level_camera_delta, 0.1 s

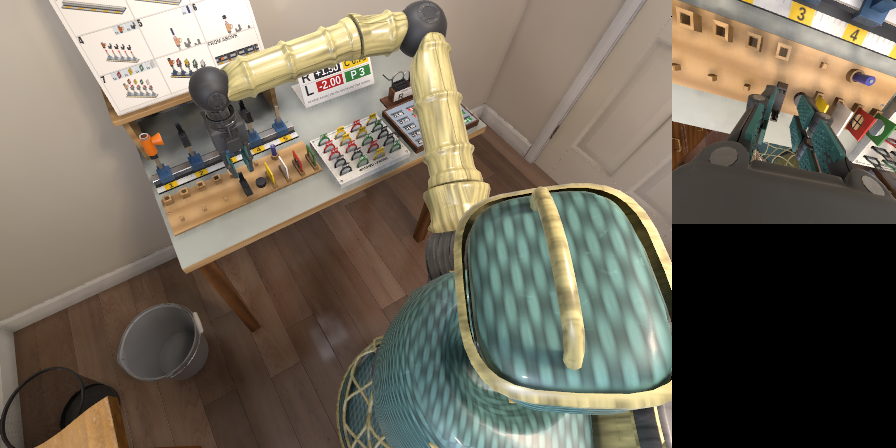R -260 716 612, 0 100 0, 87 0 49, 30. Base. Camera 817, -1 86 51, 100 1 0

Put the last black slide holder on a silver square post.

R500514486499500500500 B500500500
